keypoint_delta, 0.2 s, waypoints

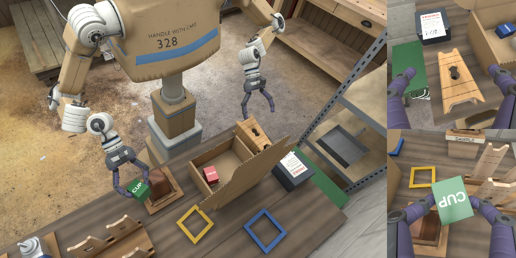R -154 705 261, 45 65 -61, -80 -1 -60, 44, tips 0 -30 146, 0 30 146. L 303 719 603, 24 67 -71, -95 0 -33, 110, tips 0 64 146, 0 -63 147. Base. Camera 896, 3 81 58, 100 -4 0

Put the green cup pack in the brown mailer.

R553495513489496490513497508t500513496i500482495 L500500500504500502495500499t500500500i500500500 B500500500
